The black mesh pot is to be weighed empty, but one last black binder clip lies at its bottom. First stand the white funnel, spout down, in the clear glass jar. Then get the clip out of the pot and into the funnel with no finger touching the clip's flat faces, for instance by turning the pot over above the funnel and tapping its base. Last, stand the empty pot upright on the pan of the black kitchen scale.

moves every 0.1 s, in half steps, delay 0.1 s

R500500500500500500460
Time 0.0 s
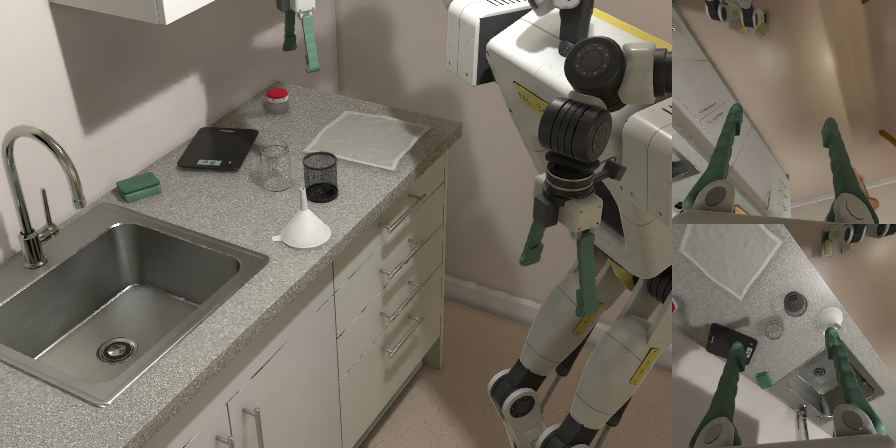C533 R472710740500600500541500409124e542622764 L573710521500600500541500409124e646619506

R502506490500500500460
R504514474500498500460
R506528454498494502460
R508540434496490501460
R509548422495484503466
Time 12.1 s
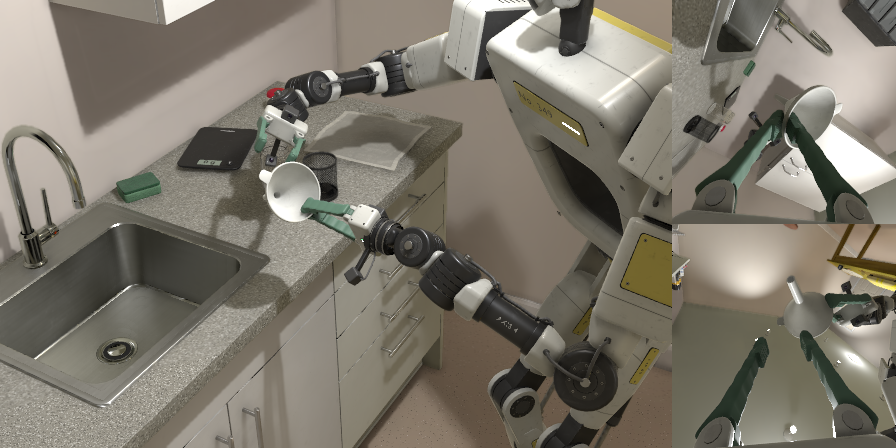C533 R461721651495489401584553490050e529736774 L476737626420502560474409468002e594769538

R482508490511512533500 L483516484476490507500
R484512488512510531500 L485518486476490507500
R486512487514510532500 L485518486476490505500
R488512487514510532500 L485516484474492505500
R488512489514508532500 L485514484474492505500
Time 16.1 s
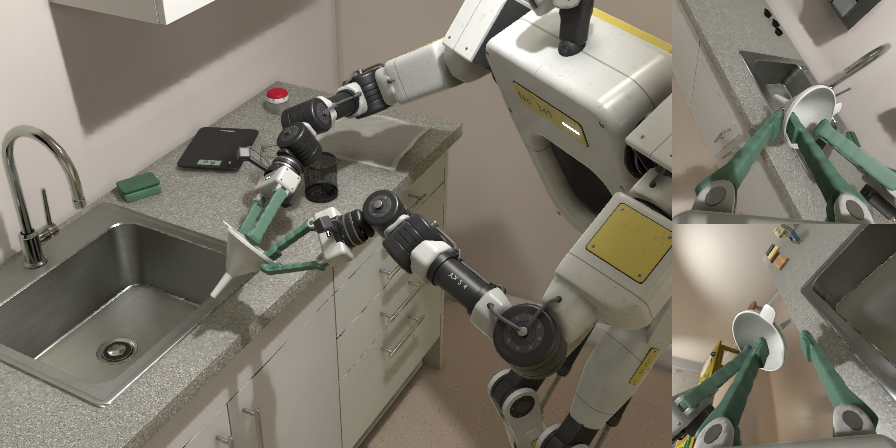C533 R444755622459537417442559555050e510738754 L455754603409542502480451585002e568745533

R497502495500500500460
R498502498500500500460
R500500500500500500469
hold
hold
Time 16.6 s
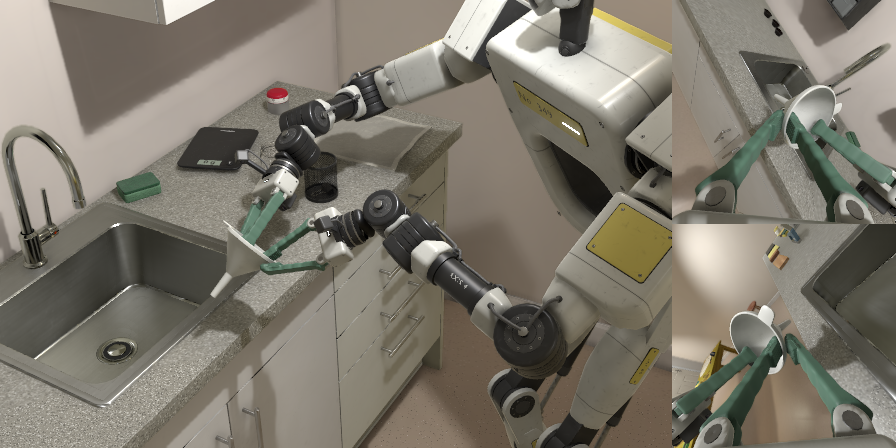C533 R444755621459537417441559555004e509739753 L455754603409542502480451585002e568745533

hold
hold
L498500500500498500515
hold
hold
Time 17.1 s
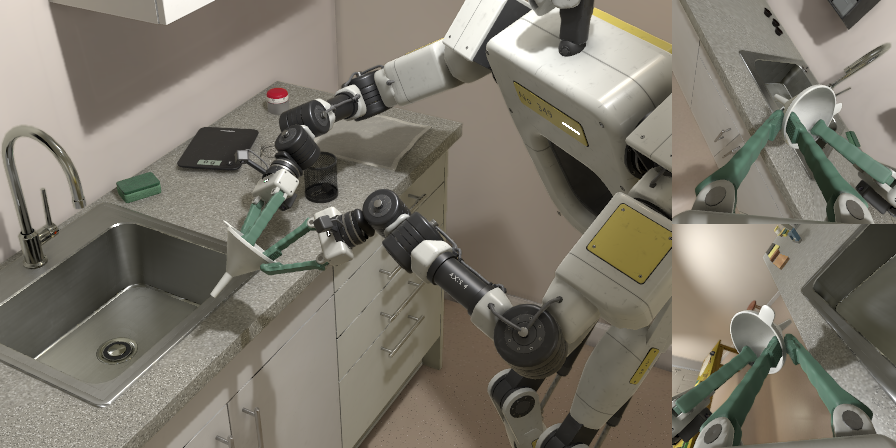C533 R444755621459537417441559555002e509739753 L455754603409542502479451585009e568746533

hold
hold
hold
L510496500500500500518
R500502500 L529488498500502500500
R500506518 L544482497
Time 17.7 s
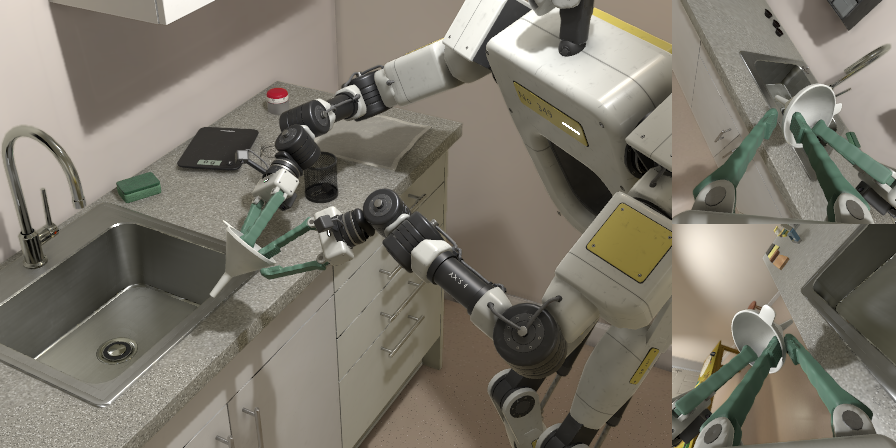C533 R444755621459537417441559555002e509739753 L456754603409542502479451585023e568745533

R503514550500502498500 L550478497
R507516579500504492500 L546482496
R510514596499506485500e534450579 L533490497
R510510603500508482500 L519498496
R512504603500510480500 L511502496
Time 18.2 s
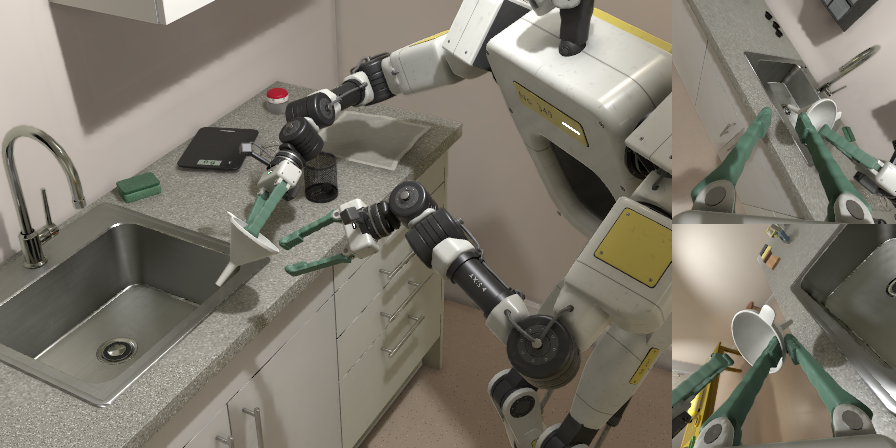C533 R445758637458540418447563557002e516732766 L467749602409542503480451585039e573748528

R510496605500510480500 L507502497
R510494605500510480500 L503502497
R511490601498510481500 L501504496
R510486594499508484500 L498506498
R511484588499508485500 L498504498
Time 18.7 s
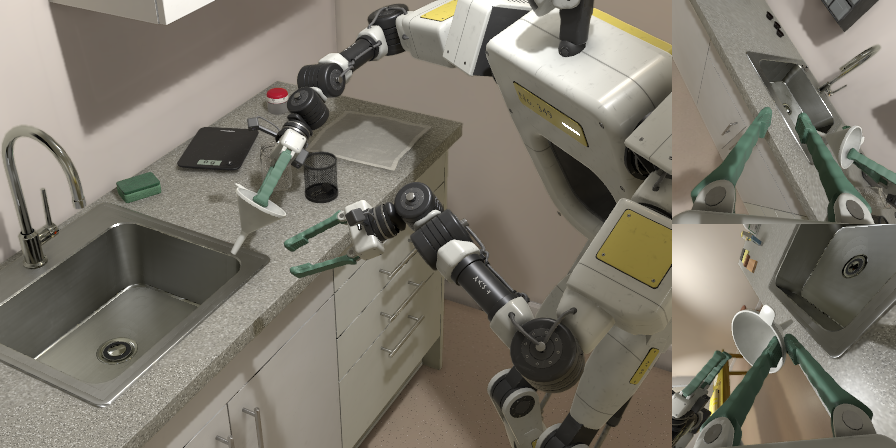C533 R449758666459547422466571561002e527707785 L469750601409542503480451585039e574748527

R511484588499508485500e527360516 L497502495
R511482592499510484500e531374507 L498502498e499496496
R509478598501512484500e537386500 L498502500e498500498
R513480601499510484500 Le500504502
R511474601499510484500 L500498500
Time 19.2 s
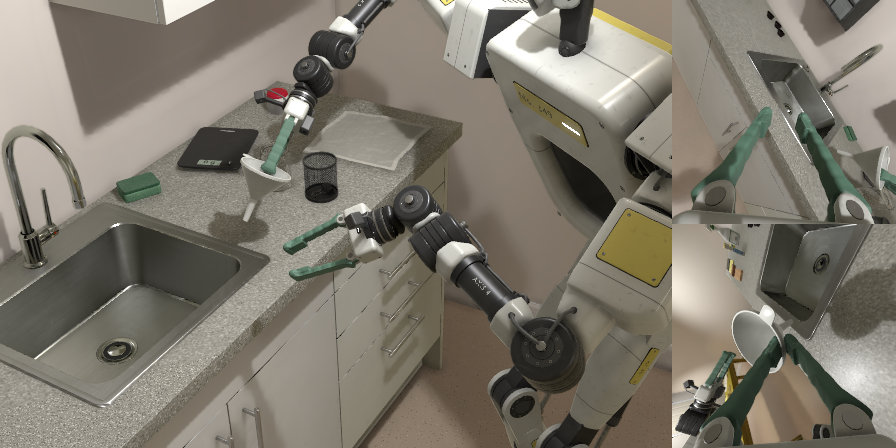C533 R452753692459553426483575564002e536670790 L469751600409542503480451585039e574747526

R511476601499512484500
R511476601499514484500
R513476601500512482500
R513476601502512482500
R513478601502514482500
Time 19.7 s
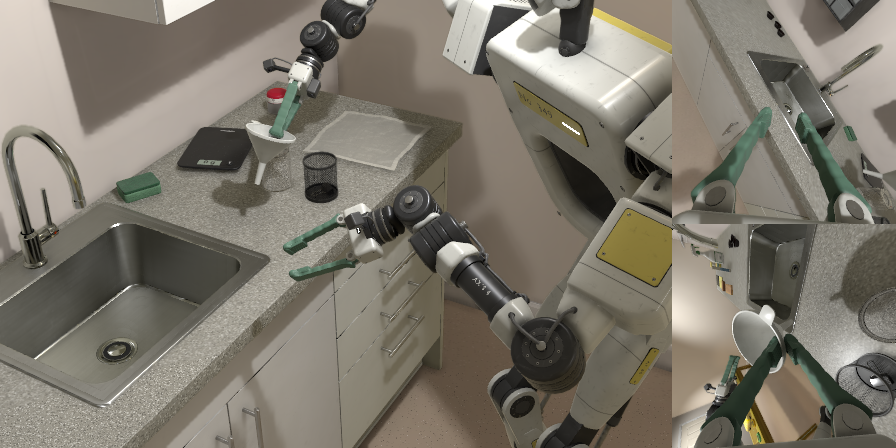C533 R456745720460559430503577564002e547651788 L469751600409542503480451585039e574747526

R515480601500516480500
R515482601500518480500
R515490601500520480500
R514496595500518480500
R509504574501512486500
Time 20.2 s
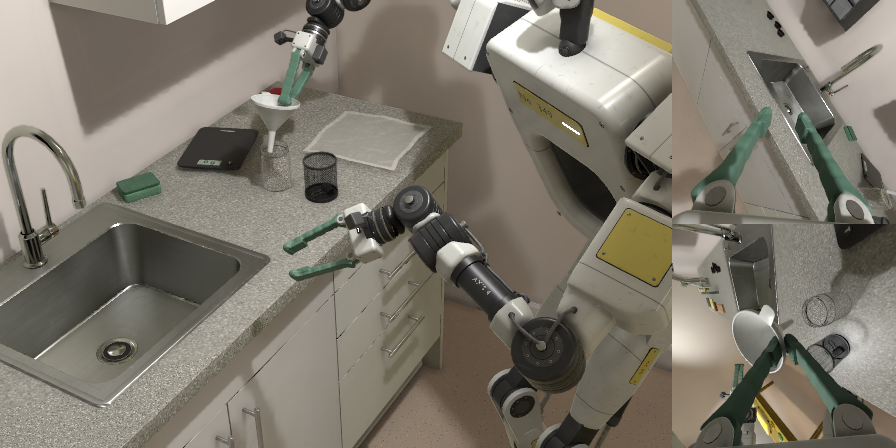C533 R460740749461567437528574561002e557643787 L469751600409542503480451585039e574747526

R504508548501506494500
R501508523500502498500
hold
hold
hold
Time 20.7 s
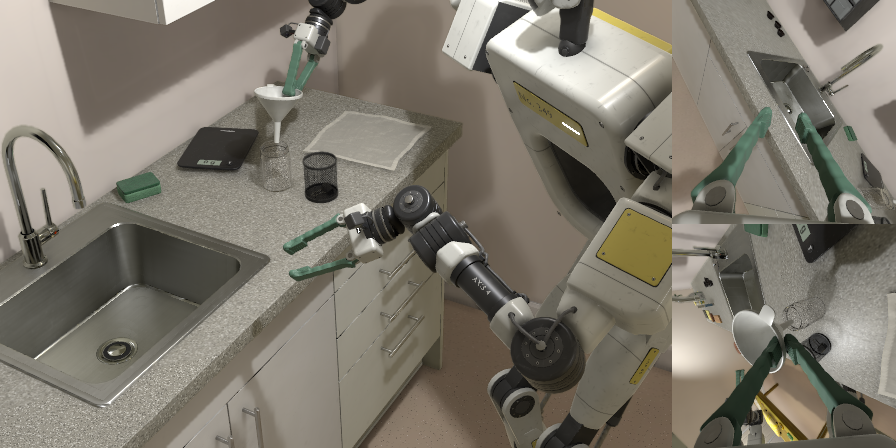C533 R462742760462570439536572559002e557643787 L469751600409542503480451585039e574747526

hold
R495512495504500499500
R492526488509500496500
R488544481516500491500
R485556476523500489500
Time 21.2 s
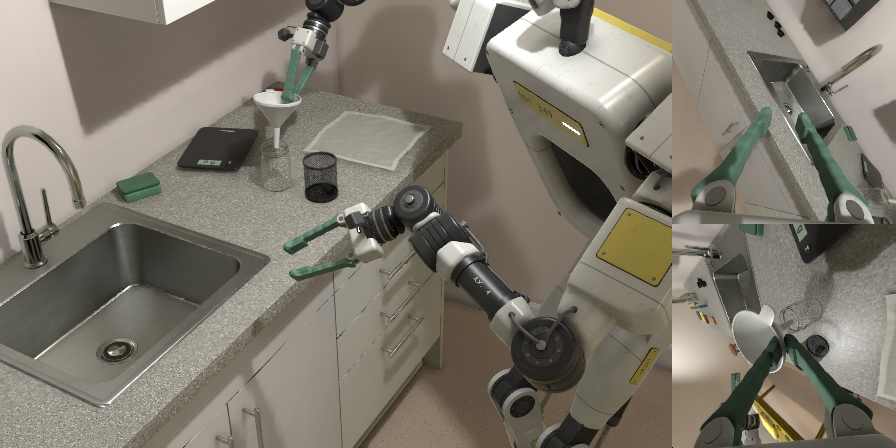C533 R461745759464573443538568563002e555643786 L469751600409542503480451585039e574747526

R487558477523500489500
R490550481520500492500
R496536491
R500522498504502499500
R500512500
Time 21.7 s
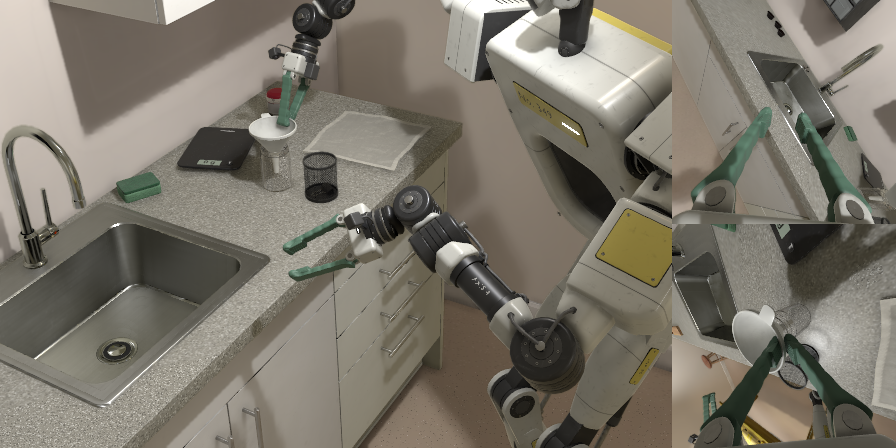C533 R458759754470584455542554573002e543642781 L468751600409542503480451585039e574747526

R500508500500500500516 L500500500
hold
hold
hold
hold
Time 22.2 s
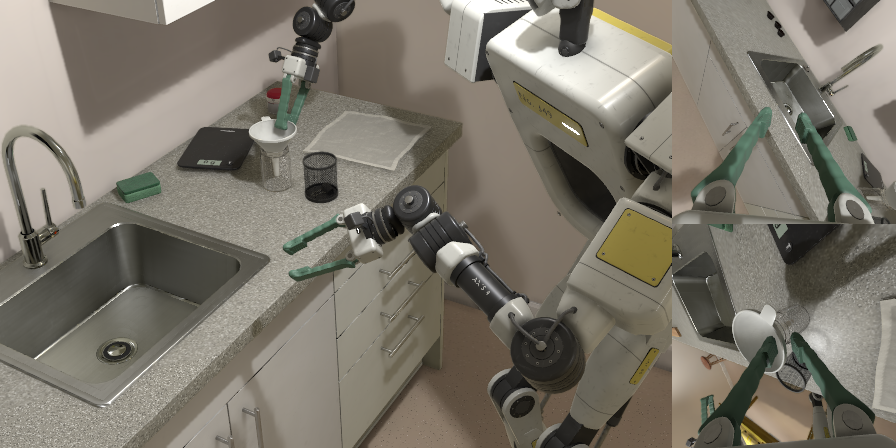C533 R458760754470584456543554573022e542643782 L468751600409542503480451585039e574747526

hold
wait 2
R507486508500500500514
R511468517500500502500
R516454522500494508500
R520450523502488517500
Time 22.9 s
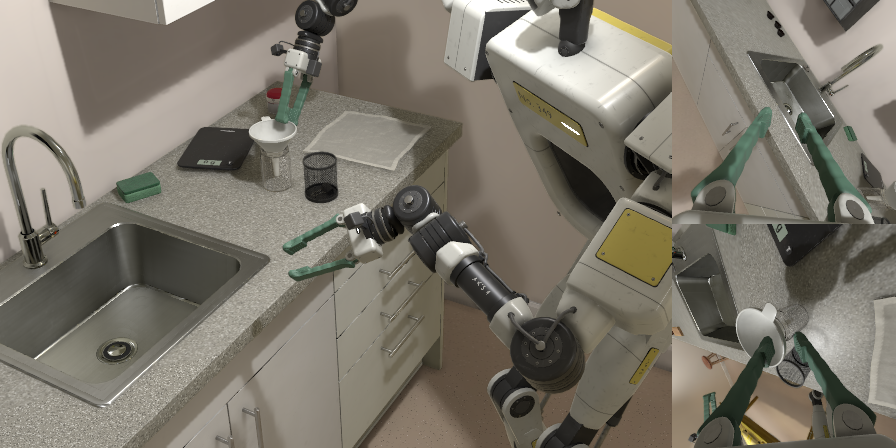C533 R459755756469584455541554573036e544641781 L468751600409542503480451585039e574747526

R519458518505484524500
R516472512506482528500
R515484505506482530500
R516488503506482530540
R520492500508482530540
